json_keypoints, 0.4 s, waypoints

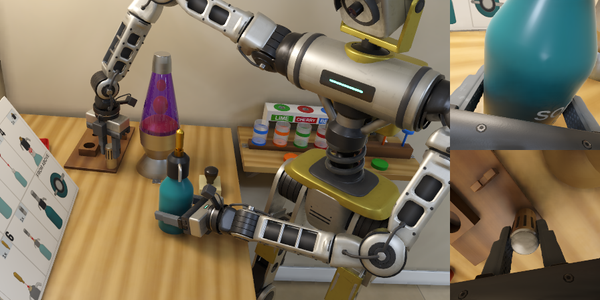R 287 -555 61, -6 -2 -100, -27 96 0, 30. L 315 -272 52, 18 -96 -23, -98 -18 0, 81. Base. Camera 901 313 728, -68 -52 -52, -65 75 11
{"right": {"points": [293.6, -553.1, 181.2, 293.6, -579.4, 61.5, 280.0, -531.5, 61.3]}, "left": {"points": [293.7, -157.4, 79.6, 264.9, -281.4, 51.9, 364.6, -263.2, 52.0]}, "base": [0.0, 0.0, 0.000]}

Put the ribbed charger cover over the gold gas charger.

{"right": {"points": [308.9, -540.3, 261.2, 312.3, -559.4, 141.1, 291.6, -525.3, 141.7]}, "left": {"points": [293.8, -157.4, 79.8, 270.5, -280.3, 52.1, 359.0, -264.1, 51.9]}}
